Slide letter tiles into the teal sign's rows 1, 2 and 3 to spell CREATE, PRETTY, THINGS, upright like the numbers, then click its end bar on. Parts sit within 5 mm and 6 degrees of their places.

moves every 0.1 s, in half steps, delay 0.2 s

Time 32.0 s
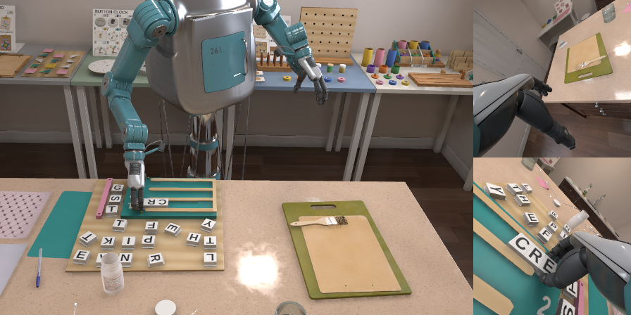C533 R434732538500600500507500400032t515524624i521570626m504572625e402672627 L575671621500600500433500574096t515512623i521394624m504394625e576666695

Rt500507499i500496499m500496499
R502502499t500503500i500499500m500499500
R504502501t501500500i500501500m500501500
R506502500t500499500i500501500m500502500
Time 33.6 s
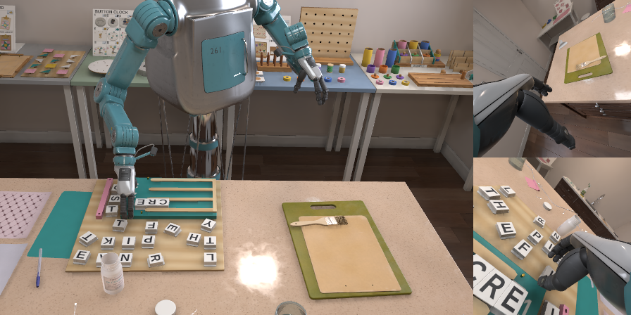C533 R429726515500600500506500400045t515517624i521577625m504577625e400671603 L575671621500600500433500574096t515512623i521394624m504394625e576666695

R466504387
R470512396
R475518414498502501500
R483522443
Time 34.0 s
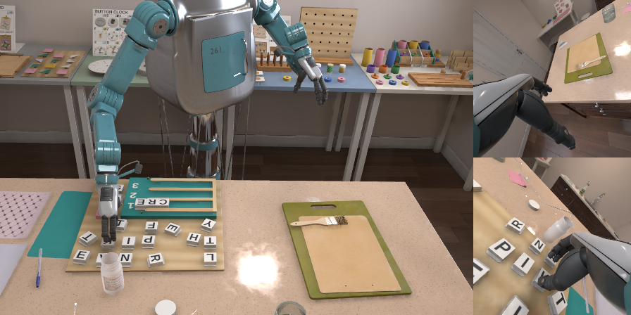C533 R423726493500600501506501400045t515517624i521577625m504577625e402667586 L574671621500600500433500574096t515512623i521394624m504394625e576666695

R492522471
R497518490
R499510498
R502506501
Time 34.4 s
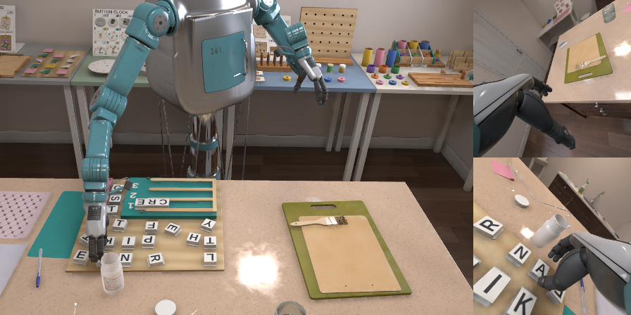C533 R419730480500600500505500400045t515517624i521577625m504577625e409663573 L575671621500600500433500574096t515512623i521394624m504394625e576666695

R502502501
hold
hold
hold
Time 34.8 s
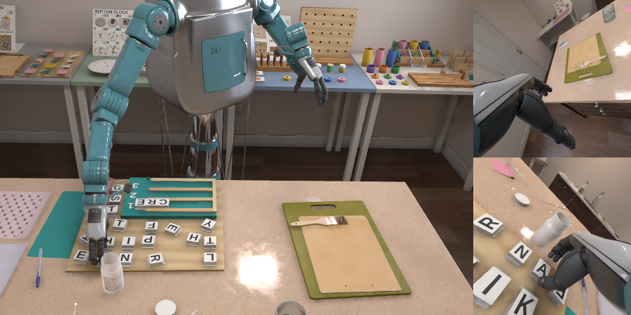C533 R419731480500600500505500400045t515517624i521577625m504577625e409663573 L575671621500600500433500574096t515512623i521394624m504394625e576666695

R502514499t501504500i500499500m500499500
R502526499t501508499i500497500m500498500
R502528501t500503500i500499500m500499500
R500522500t500498500i500499500m500499500
hold
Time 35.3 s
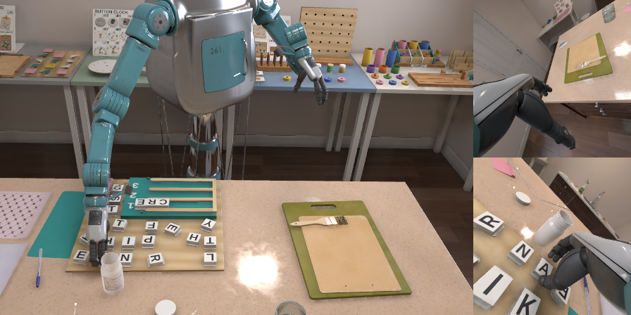C533 R419734480500600500505500400041t515520624i521576625m504576625e411664572 L575671621500600500432500574096t515512623i521394624m504394625e576666695

R500504500
hold
hold
hold
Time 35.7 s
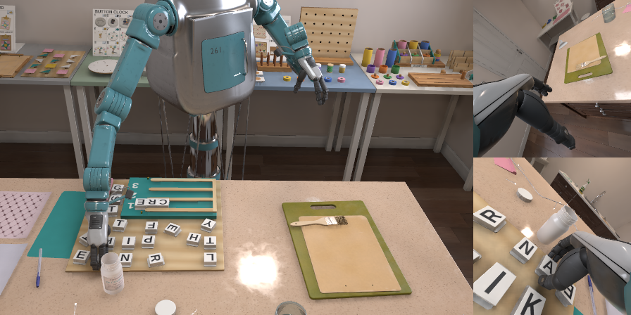C533 R419737480500600500505500400042t515519624i521575625m504576625e412664571 L575671621500600500433500574096t515512623i521394624m504394625e576666695

R498500501t500505500i500496500m500495500
R496500499
R496498499i500496500m500495500
R498496499t500503500m500499500
R500484500t501512497i500493498m500496498
R501470502t502521494i500488497m500494497
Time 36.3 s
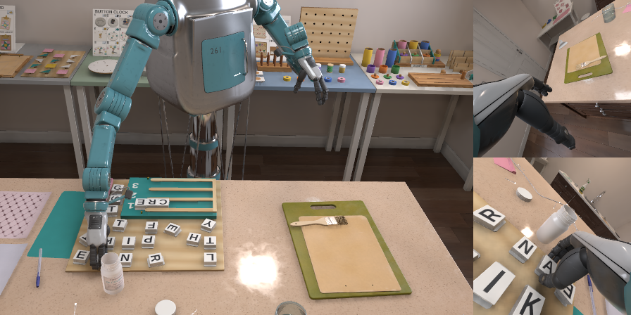C533 R418737480500600500505500400034t515522624i521571625m504572626e412663571 L575671621500600500433500574096t515512623i521394624m504394625e576666695

R501456510m500493497
R502450522t501519495i500488497m500491497
R506462554t501517496m500491498
R512480590
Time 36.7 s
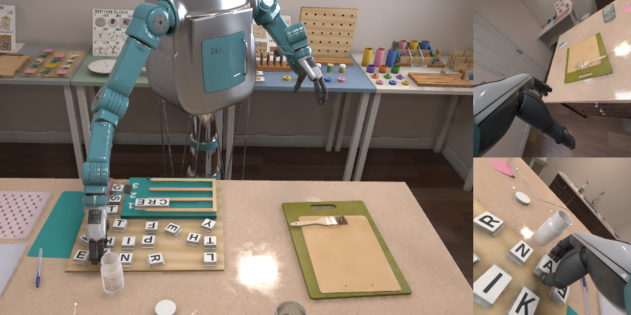C533 R418731481500600500505500400032t516525624i521570625m504572625e409664574 L575671621500600500433500574096t515512623i521394624m504394625e576666695

R516494622t500516496i499489498m500492498
R518498638t500515497i499490498m500493498
R518502646t500514497i500491498
R518502644502498499500t501513497i500492498m500494498
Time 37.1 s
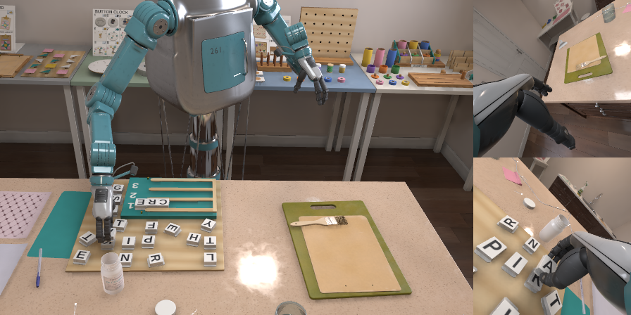C533 R421726498500600499505499400032t516524624i521570625m504572626e399668591 L575671621500600500433500574096t515512623i521394624m504394625e576666695

R514504631t501511497i500493498
R513506610t500510498i500494499
R510510574m500495499
R506512538t500512498
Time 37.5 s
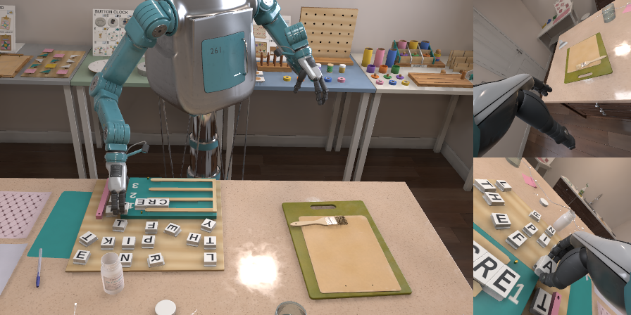C533 R424725527500600499506499400032t515524624i521570625m504571625e395669618 L575671621500600500432500574096t515512623i521394624m504394625e576666695

R504510514m500495498
R501506504t500511498
Rt500510498
Rt500509498i500495499
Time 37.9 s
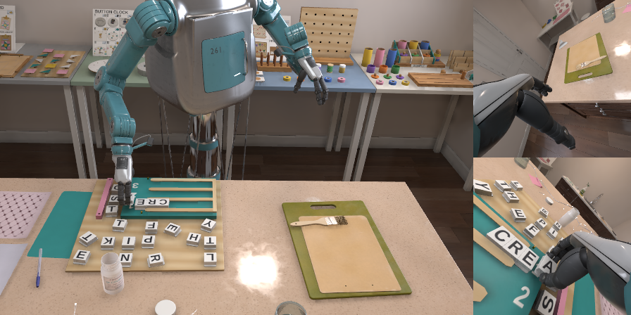C533 R425727537500600500506500400032t515524624i521570625m504572626e396668628 L575671621500600500433500574096t515512623i521394624m504394625e576666695

hold
Rt500508498m500495499
Rt500509498
R500504500i500494499
